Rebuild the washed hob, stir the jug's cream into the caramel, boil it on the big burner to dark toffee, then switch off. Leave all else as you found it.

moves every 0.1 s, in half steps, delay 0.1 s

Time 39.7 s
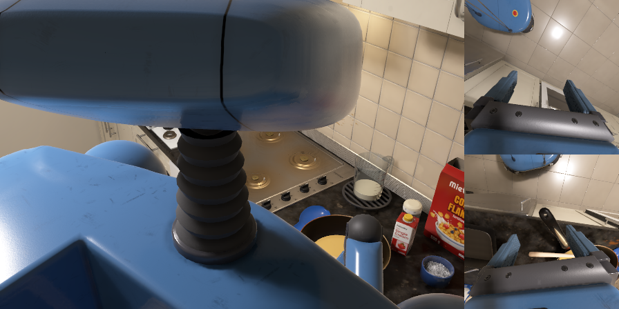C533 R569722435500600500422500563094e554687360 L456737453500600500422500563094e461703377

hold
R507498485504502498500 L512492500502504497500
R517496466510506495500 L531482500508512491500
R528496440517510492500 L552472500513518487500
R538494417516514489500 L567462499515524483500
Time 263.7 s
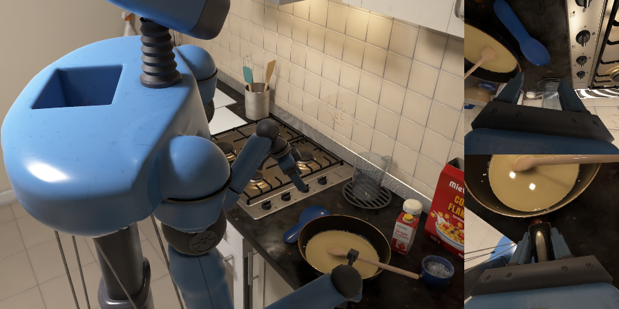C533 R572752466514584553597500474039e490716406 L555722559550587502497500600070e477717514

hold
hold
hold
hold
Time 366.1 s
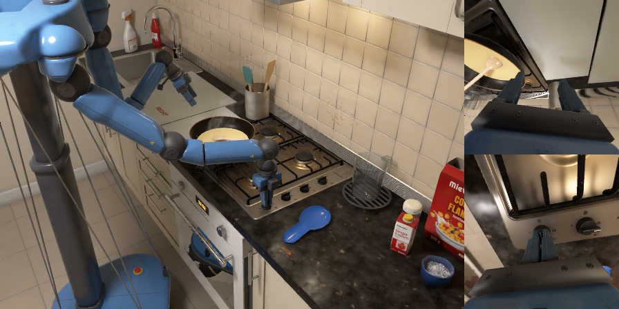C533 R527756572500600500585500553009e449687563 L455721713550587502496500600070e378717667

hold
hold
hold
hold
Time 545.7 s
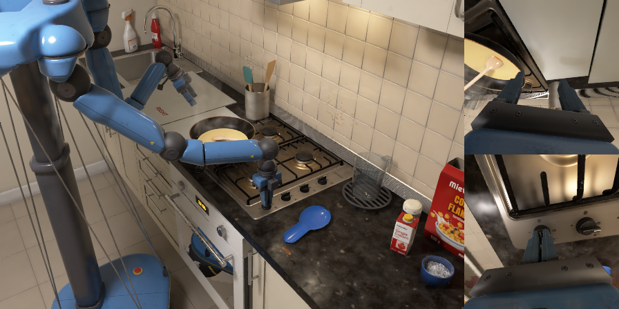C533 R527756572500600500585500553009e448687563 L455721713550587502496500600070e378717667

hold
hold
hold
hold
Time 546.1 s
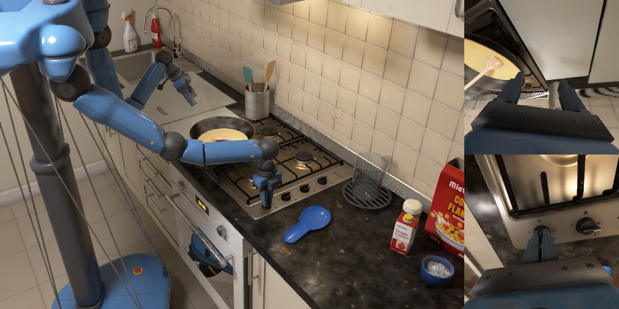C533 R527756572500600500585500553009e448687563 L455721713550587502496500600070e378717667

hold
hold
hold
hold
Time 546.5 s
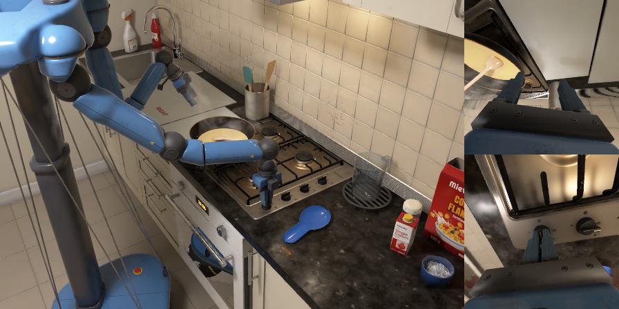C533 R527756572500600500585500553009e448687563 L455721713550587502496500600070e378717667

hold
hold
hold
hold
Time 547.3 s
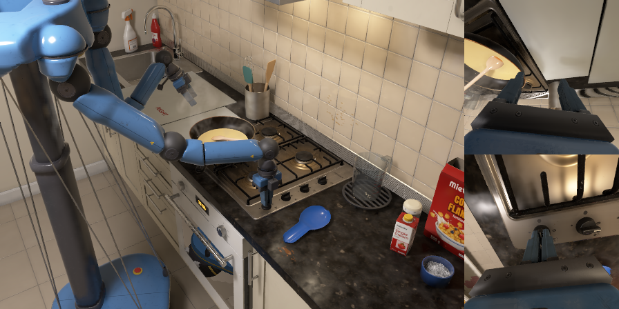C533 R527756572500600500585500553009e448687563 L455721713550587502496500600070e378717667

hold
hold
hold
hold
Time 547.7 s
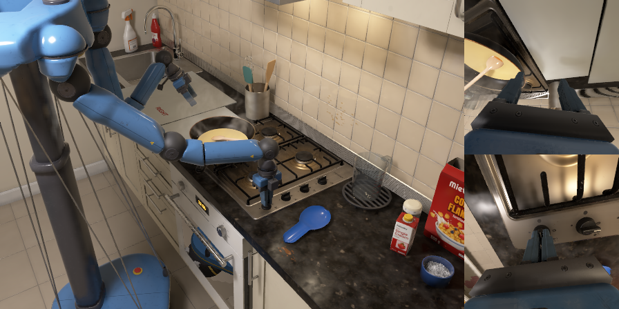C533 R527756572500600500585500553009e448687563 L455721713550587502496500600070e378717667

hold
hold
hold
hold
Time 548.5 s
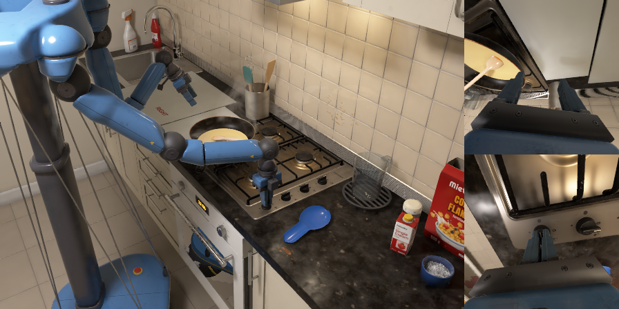C533 R527756572500600500585500553009e448687563 L455721713550587502496500600070e378717667

hold
hold
hold
hold
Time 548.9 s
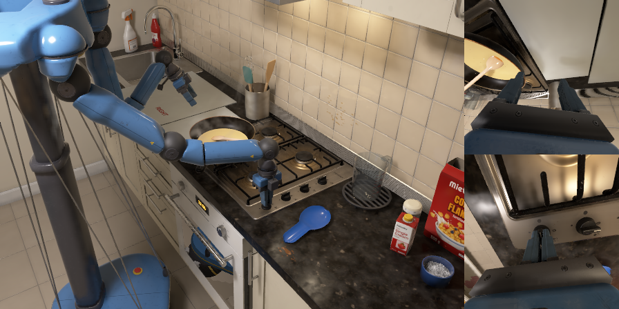C533 R527756572500600500585500553009e448687563 L455721713550587502496500600070e378717667

hold
hold
hold
hold
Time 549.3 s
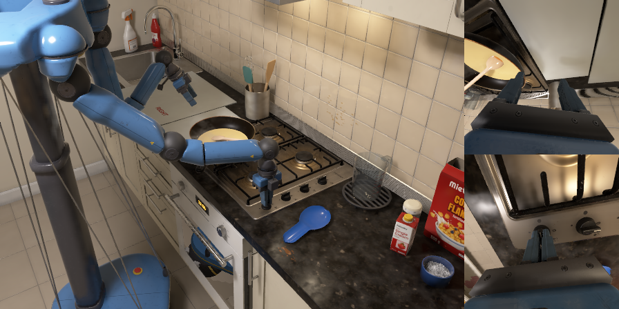C533 R527756572500600500585500553009e448687563 L455721713550587502496500600070e378717667

hold
hold
hold
hold
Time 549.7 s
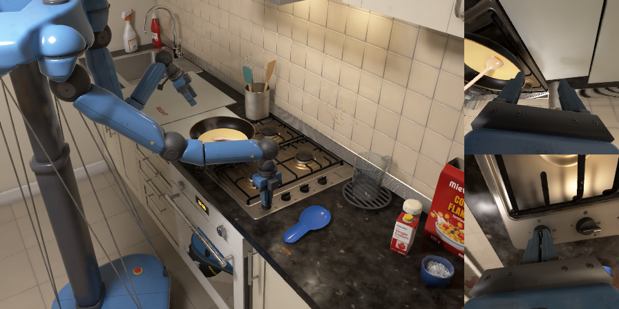C533 R527756572500600500585500553009e448687563 L455721713550587502496500600070e378717667

hold
hold
hold
hold
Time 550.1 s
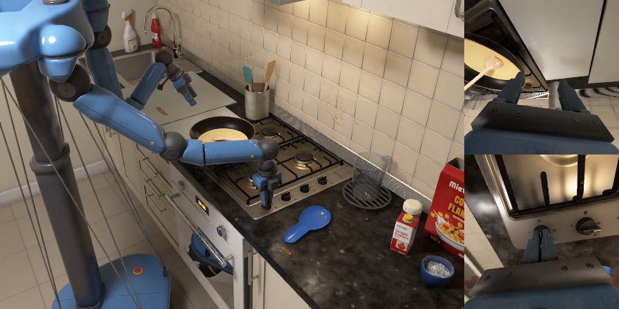C533 R527756572500600500585500553009e448687563 L455721713550587502496500600070e378717667

hold
hold
hold
hold
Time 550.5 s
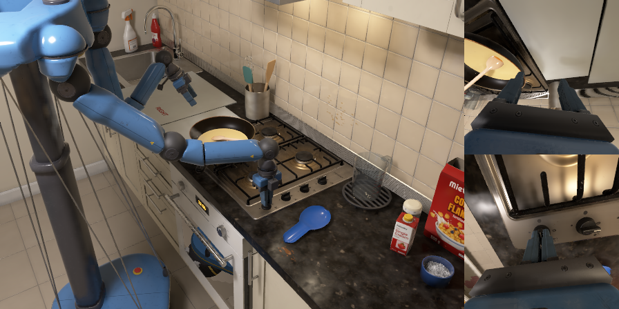C533 R527756572500600500585500553009e448687563 L455721713550587502496500600070e378717667

hold
hold
hold
hold
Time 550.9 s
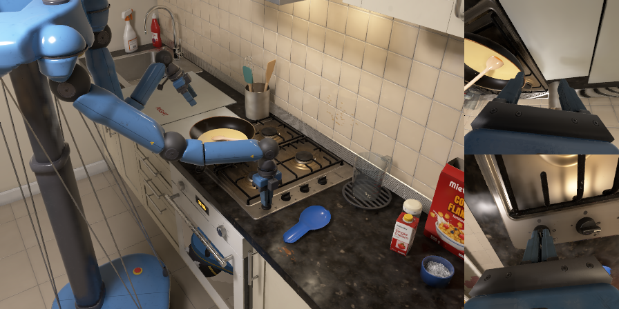C533 R527756572500600500585500553009e448687563 L455721713550587502496500600070e378717667

hold
hold
hold
hold
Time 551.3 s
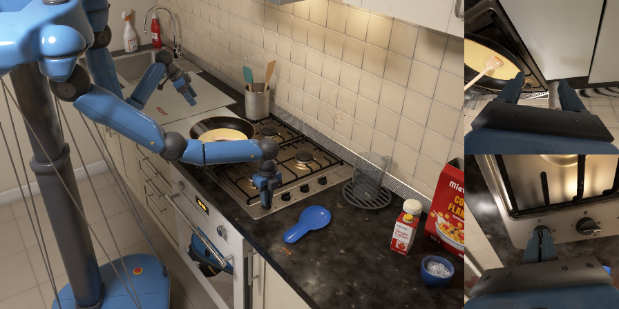C533 R527756572500600500585500553009e448687563 L455721713550587502496500600070e378717667

hold
hold
hold
hold
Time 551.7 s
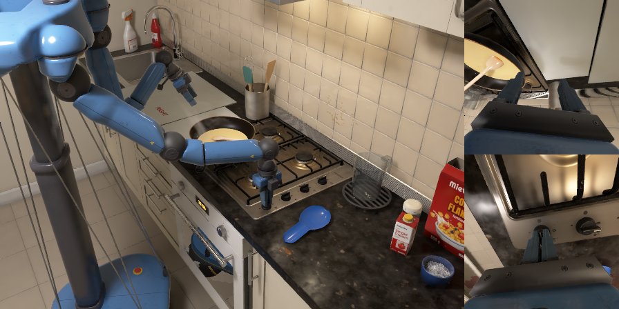C533 R527756572500600500585500553009e448687563 L455721713550587502496500600070e378717667

hold
hold
hold
hold
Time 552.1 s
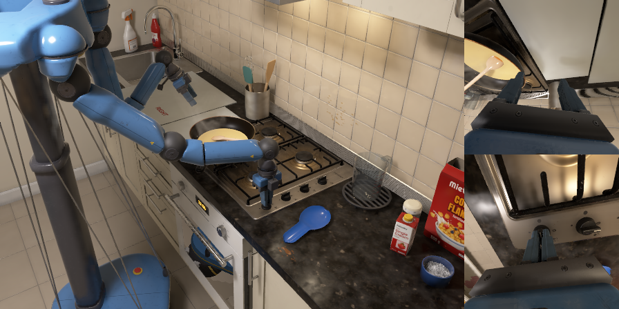C533 R527756572500600500585500553009e448687563 L455721713550587502496500600070e378717667

hold
hold
hold
hold
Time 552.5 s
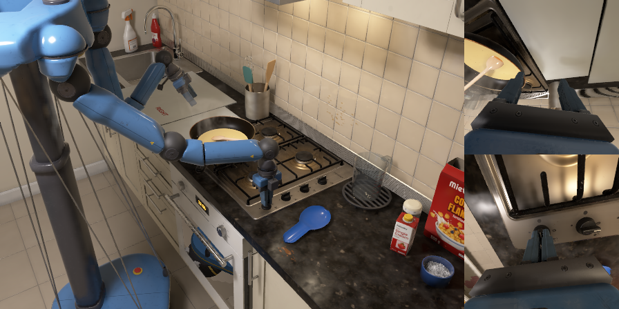C533 R527756572500600500585500553009e448687563 L455721713550587502496500600070e378717667

hold
hold
hold
hold
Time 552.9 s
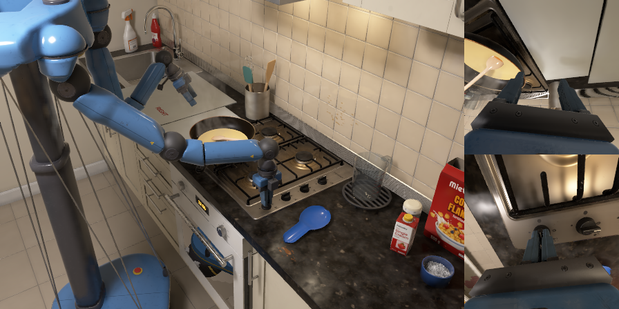C533 R527756572500600500585500553009e448687563 L455721713550587502496500600070e378717667

hold
hold
hold
hold
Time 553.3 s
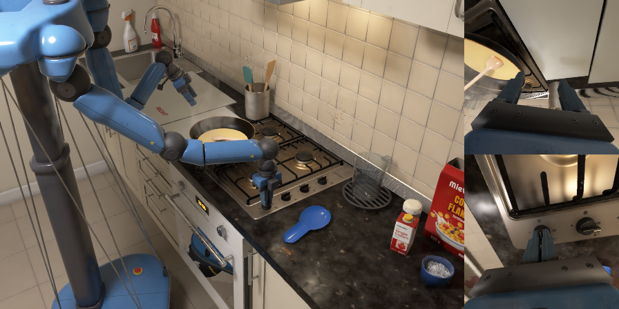C533 R527756572500600500585500553009e448687563 L455721713550587502496500600070e378717667

hold
hold
hold
hold
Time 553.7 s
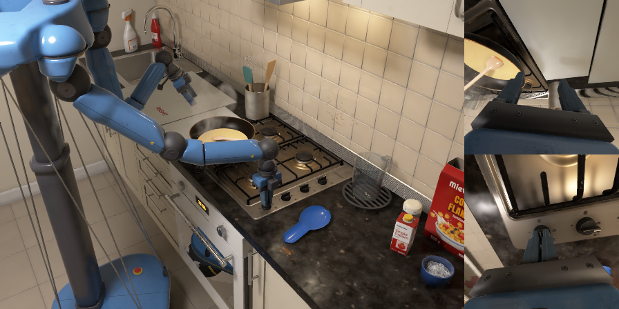C533 R527756572500600500585500553009e448687563 L455721713550587502496500600070e378717667

hold
hold
hold
hold
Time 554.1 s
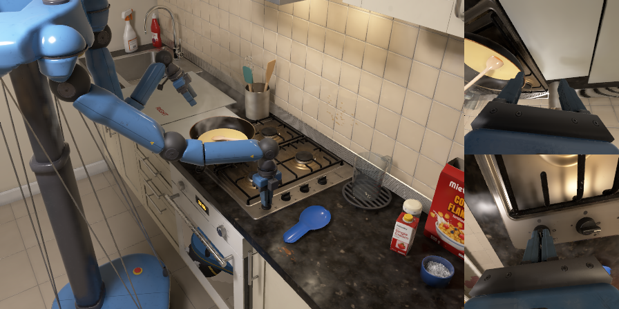C533 R527756572500600500585500553009e448687563 L455721713550587502496500600070e378717667

hold
hold
hold
hold
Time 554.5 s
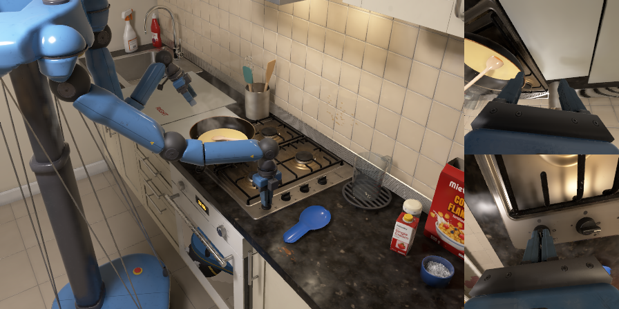C533 R527756572500600500585500553009e448687563 L455721713550587502496500600070e378717667

hold
hold
hold
hold
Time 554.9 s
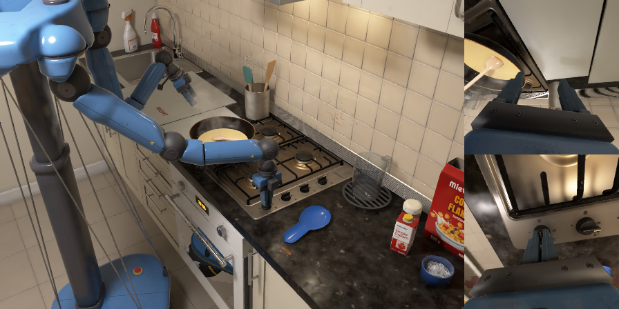C533 R527756572500600500585500553009e448687563 L455721713550587502496500600070e378717667

hold
hold
hold
hold
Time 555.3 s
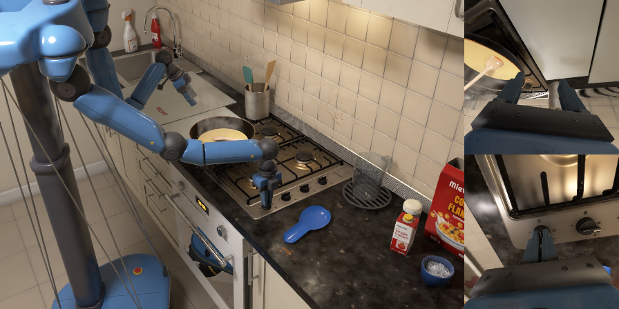C533 R527756572500600500585500553009e448687563 L455721713550587502496500600070e378717667

hold
hold
hold
hold
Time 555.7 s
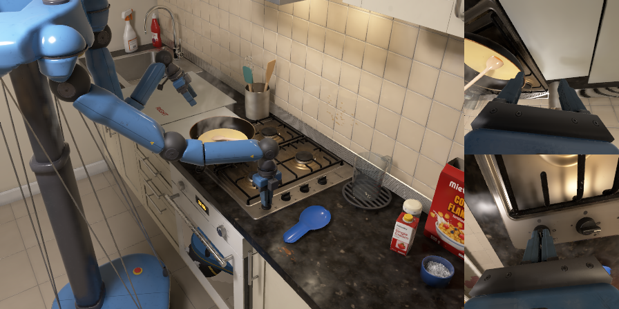C533 R527756572500600500585500553009e448687563 L455721713550587502496500600070e378717667

hold
hold
hold
hold
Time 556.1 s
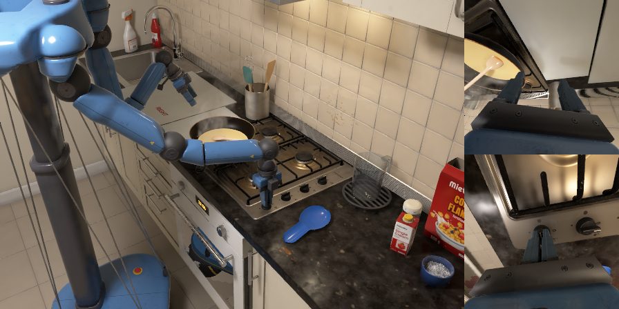C533 R527756572500600500585500553009e448687563 L455721713550587502496500600070e378717667

hold
hold
hold
hold
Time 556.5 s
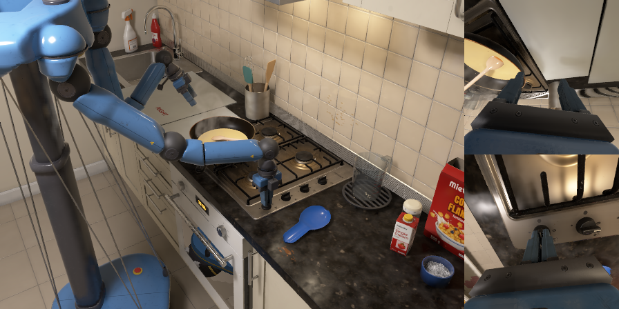C533 R527756572500600500585500553009e448687563 L455721713550587502496500600070e378717667

hold
hold
hold
hold
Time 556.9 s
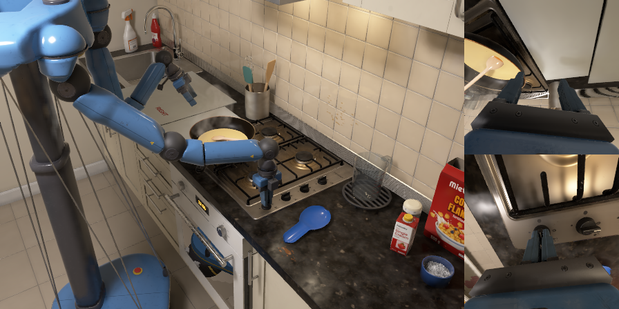C533 R527756572500600500585500553009e448687563 L455721713550587502496500600070e378717667

hold
hold
hold
hold
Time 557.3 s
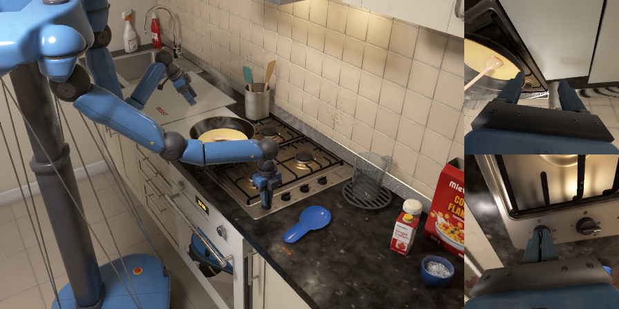C533 R527756572500600500585500553009e448687563 L455721713550587502496500600070e378717667

hold
hold
hold
hold
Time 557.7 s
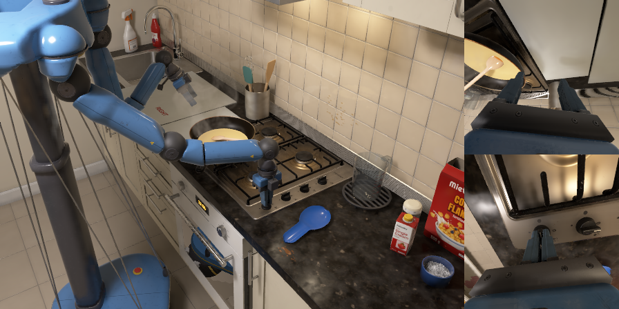C533 R527756572500600500585500553009e448687563 L455721713550587502496500600070e378717667

hold
hold
hold
hold
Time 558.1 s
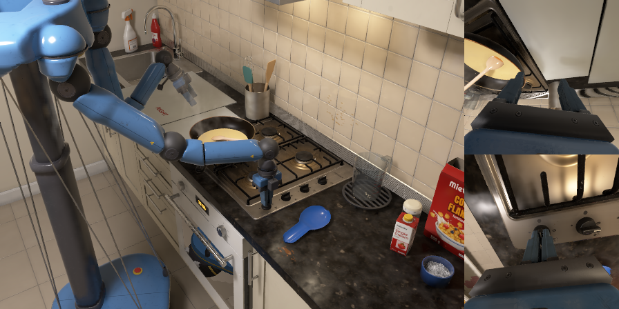C533 R527756572500600500585500553009e448687563 L455721713550587502496500600070e378717667

hold
hold
hold
hold
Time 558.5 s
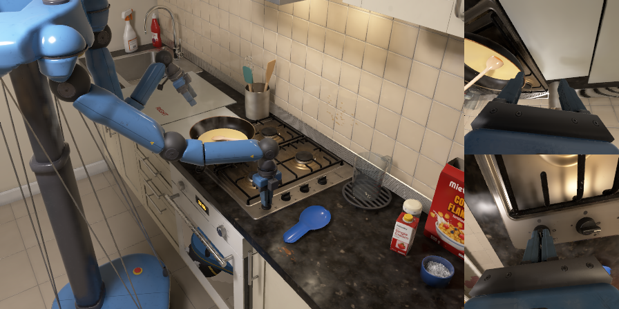C533 R527756572500600500585500553009e448687563 L455721713550587502496500600070e378717667

hold
hold
hold
hold
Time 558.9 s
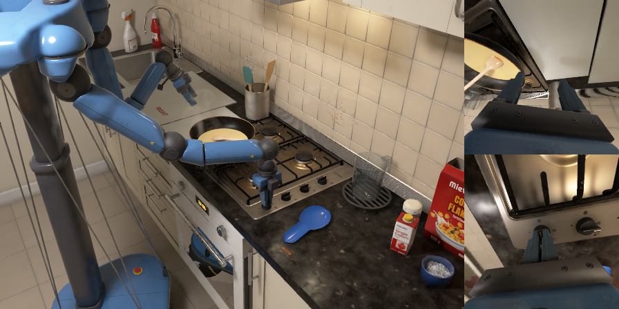C533 R527756572500600500585500553009e448687563 L455721713550587502496500600070e378717667

hold
hold
hold
hold
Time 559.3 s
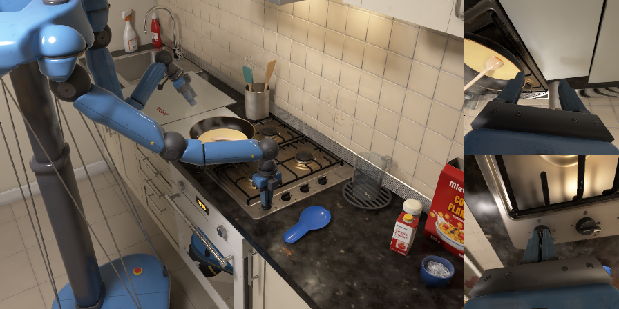C533 R527756572500600500585500553009e448687563 L455721713550587502496500600070e378717667

hold
hold
hold
hold
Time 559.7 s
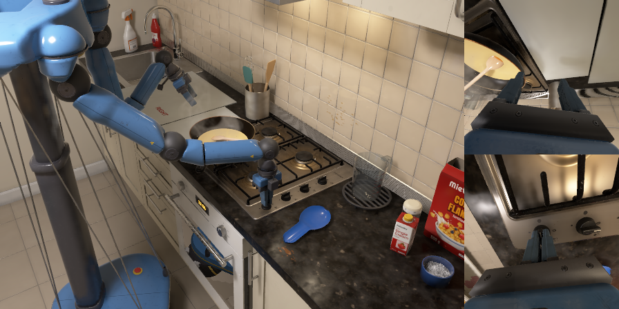C533 R527756572500600500585500553009e448687563 L455721713550587502496500600070e378717667

hold
hold
hold
hold
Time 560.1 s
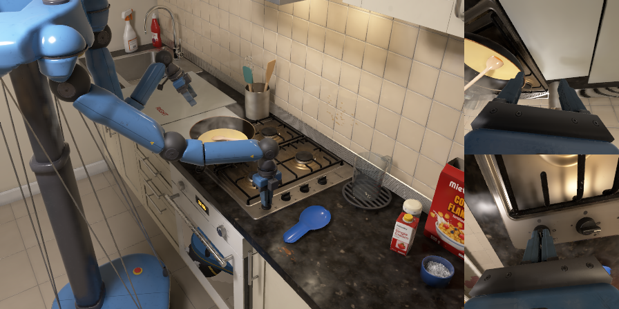C533 R527756572500600500585500553009e448687563 L455721713550587502496500600070e378717667

hold
hold
hold
hold
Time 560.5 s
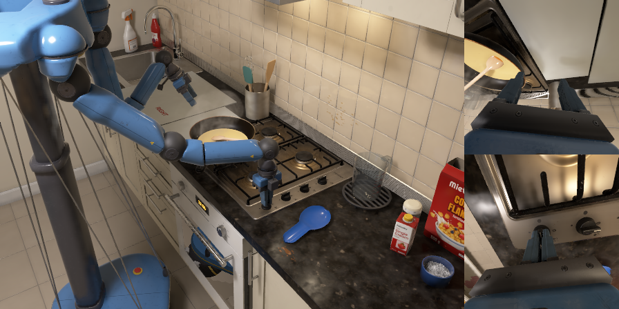C533 R527756572500600500585500553009e448687563 L455721713550587502496500600070e378717667

hold
hold
hold
hold
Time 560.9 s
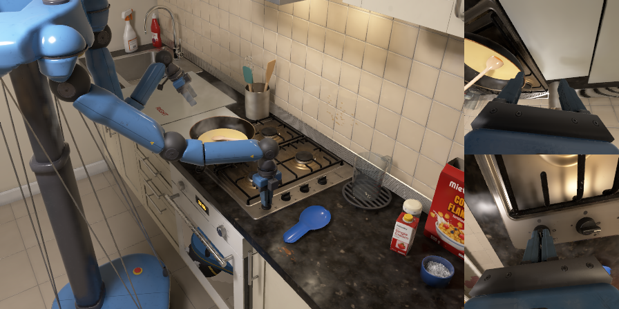C533 R527756572500600500585500553009e448687563 L455721713550587502496500600070e378717667

hold
hold
hold
hold
